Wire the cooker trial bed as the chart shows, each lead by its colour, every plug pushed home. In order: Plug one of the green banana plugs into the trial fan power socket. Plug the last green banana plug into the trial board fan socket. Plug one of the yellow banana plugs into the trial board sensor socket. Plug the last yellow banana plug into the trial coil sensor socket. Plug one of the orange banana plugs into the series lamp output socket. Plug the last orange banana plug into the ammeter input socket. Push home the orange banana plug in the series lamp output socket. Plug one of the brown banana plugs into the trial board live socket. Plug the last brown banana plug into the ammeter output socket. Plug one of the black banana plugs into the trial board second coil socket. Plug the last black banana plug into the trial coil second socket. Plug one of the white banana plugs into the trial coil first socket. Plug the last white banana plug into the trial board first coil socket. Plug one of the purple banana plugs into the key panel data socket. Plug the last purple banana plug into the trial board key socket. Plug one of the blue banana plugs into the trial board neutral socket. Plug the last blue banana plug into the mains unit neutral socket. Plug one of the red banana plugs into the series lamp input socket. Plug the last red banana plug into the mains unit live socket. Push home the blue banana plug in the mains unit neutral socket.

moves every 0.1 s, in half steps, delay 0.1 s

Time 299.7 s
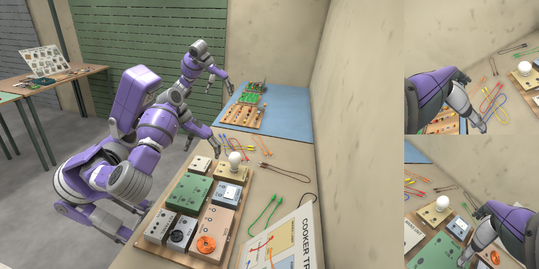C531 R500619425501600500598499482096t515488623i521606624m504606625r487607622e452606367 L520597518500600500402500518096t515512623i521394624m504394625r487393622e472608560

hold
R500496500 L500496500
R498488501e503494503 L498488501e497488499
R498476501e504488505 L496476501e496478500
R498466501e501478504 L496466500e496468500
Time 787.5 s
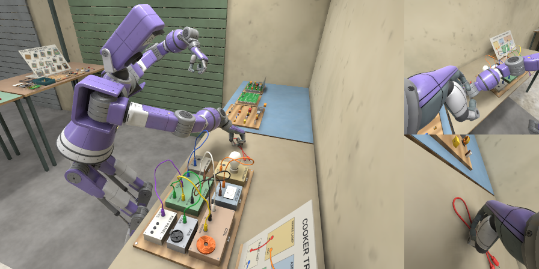C531 R551676518517591463592499540000t517542607i519554608m506544573r490540565e480613466 L492583548478593470420500560014t517473607i517433607m506457574r490460566e428569616

Rm500500497r500500497
Rm500500497r500500497
R495510503m500500497r500500497
R495504503m500500497r500500497
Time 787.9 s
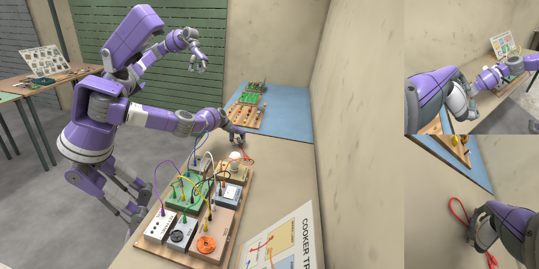C531 R552676517517591463592499540000t519541607i522554608m506544569r490540561e480613465 L491583548478593470420500560014t517473607i517433607m506457574r490460566e428569616

R495496503m500500497
R496486501498498500500m500500497r500501498
R498478500m500500497r500501498
R500474500t499508495i497494496
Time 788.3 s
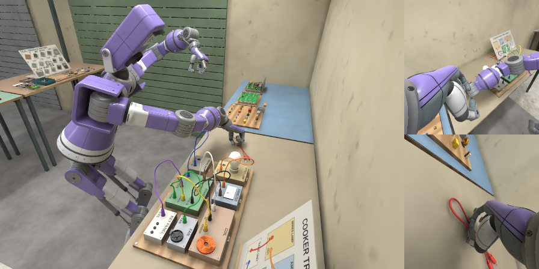C531 R551673518517591463591500541000t520541607i523553608m506544565r490541558e480611464 L492583548478593470420500560014t517473607i517433607m506457574r490460566e428569616

R500476500t499505497i497496498m500501498r500501499e509482494
R500486500
Rr499502499
Ri501495497
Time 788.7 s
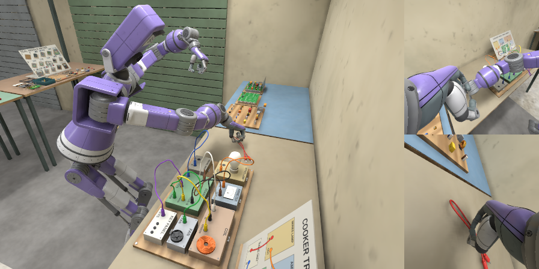C531 R551670518517591463591500540000t517541607i519554608m506545563r490542557e482609463 L492583548478593470420500560014t517473607i517433607m506457574r490460566e428569616

R500500500m500500501r500501500
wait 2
R500492500
R500484498
R501474494
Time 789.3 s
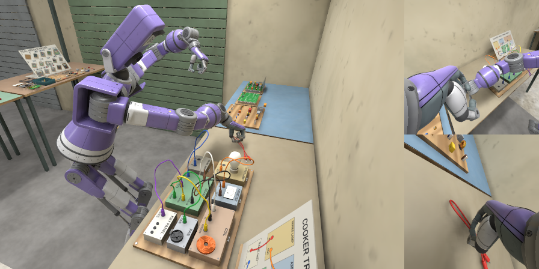C531 R551669518517591463591500541000t517541607i519554608m506545564r490543556e482608462 L492583548478593470420500560014t517473607i517433607m506457574r490460566e428569616

R502466489502500500500
R503456485502500502500
R502448481502500502500
R503438475504500501500
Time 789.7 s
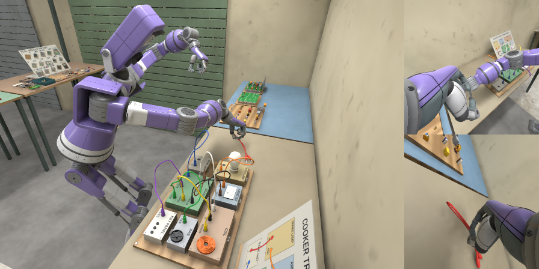C531 R551661515516592464591500541000t517541607i519554608m506545564r490543556e484605457 L492583548478593470420500560014t517473607i517433607m506457574r490460566e428569616

R503428469504498501500e512462452
R504420462505498503500e512456450
R505410458505498503500t501506496e507456445 L502504498
R504406454507498503500e505458446 L514518491
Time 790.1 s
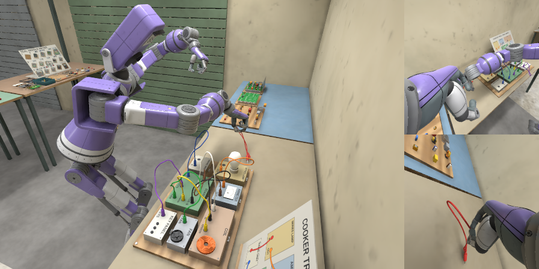C531 R552647509516593467591499542000t517541607i519554608m506545564r490543556e486598449 L492583548478593470420500560014t517473607i517433607m506457574r490460566e428569616

R506404450507498503500e500456443 L528534480
R507406445507498503500m500500499e499456447 L541550471
R507408445507498503500e496458452 L546560468
R505404448509498502500e495456456 L553570462
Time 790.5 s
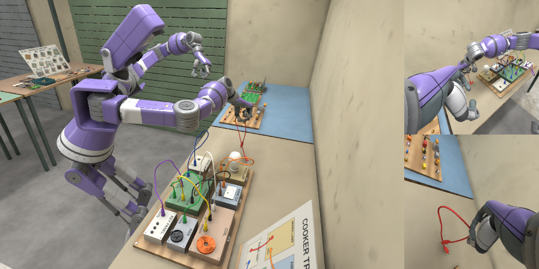C531 R553624497515595473590498543000t517541607i519554608m506545563r490543556e486587434 L498591543477593470420500560014t517473607i517433607m506457574r490460566e434570614

R499410455509498504500 L556572457
R492410461509496504500 L560576456
R485414470511496504500m500500501 L560574456
R478420482513496505500 L559574459500498498500
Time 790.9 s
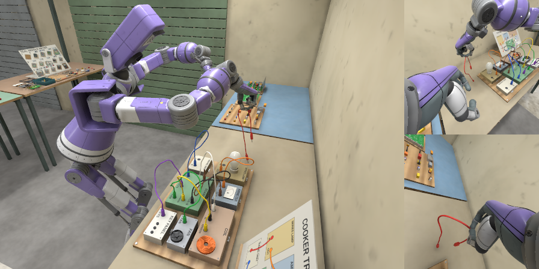C531 R552606489514597479589497545000t517541607i519554608m506545563r490543556e484580428 L509605535477593470420499560014t517473607i517433607m506457574r490460566e443572609

R470424492515496505500 L559576459e556516463
R465432499515496505500 L560578456
R464442506513496505500 L560576456
R466454511511496504500 L559572459
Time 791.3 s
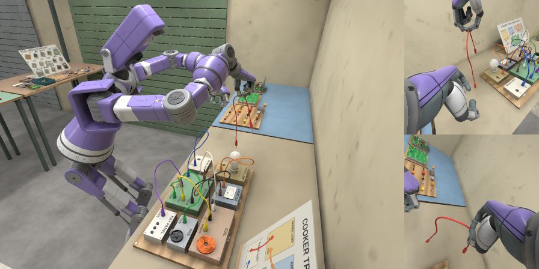C531 R546590487511599490588495547000t517541607i519554608m506545564r490543556e482575423 L522622526477593470420500560014t517473607i517433607m506457574r490460566e455577601

R466462515511496504500 L555568462
R467470519511496504500e497486495 L550562465
R470478521511496504500 L544556468
R477486517 L534540476
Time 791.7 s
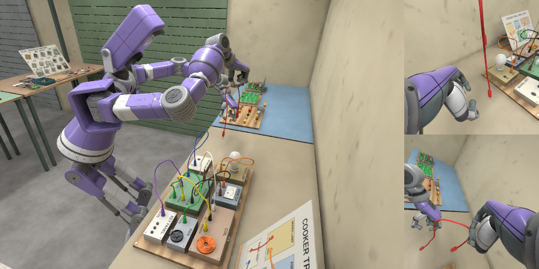C531 R538580491509600500587492550000t517541607i519554608m506545564r490543556e481572422 L535638516477593470420500560014t517473607i517433607m506457574r490460566e468586587

R483490514505498503500 L527532482e520514469
R491494508 L514516491
hold
hold
